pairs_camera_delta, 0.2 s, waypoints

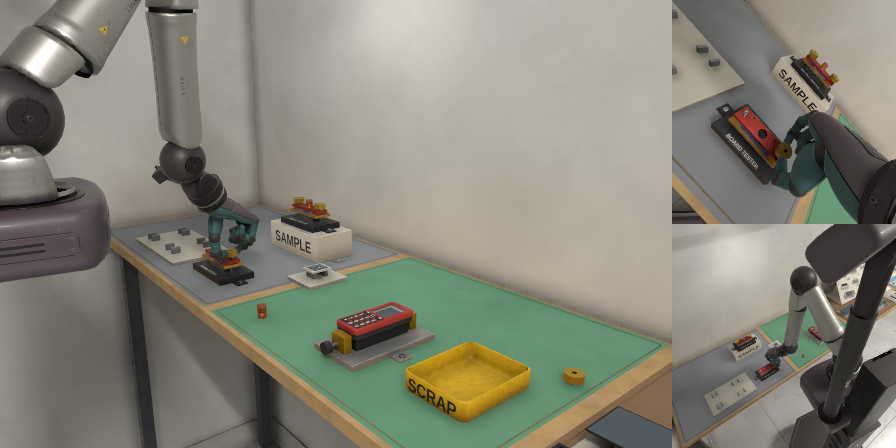R -204 66 1086, 0 97 26, 59 -21 78, 11, tips 17 28 107, 18 64 108, 6 45 63, -10 43 56, -22 42 51. Base. Camera 379, -1 -97 -25

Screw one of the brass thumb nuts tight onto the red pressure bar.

position x=-2 y=+0 z=-1 rotation rx=-0.4 ry=+25.8 rz=+6.0 grip=-11 thumb thumb_x=+2 thumb_y=+7 thumb_z=-3 index index_x=+2 index_y=-10 index_z=-5 middle middle_x=+0 middle_y=-1 middle_z=+1 ring ring_x=+0 ring_y=+0 ring_z=+0 little little_x=+1 little_y=-1 little_z=+1 | base forward=+0 left=+0 turn_left=+0.0
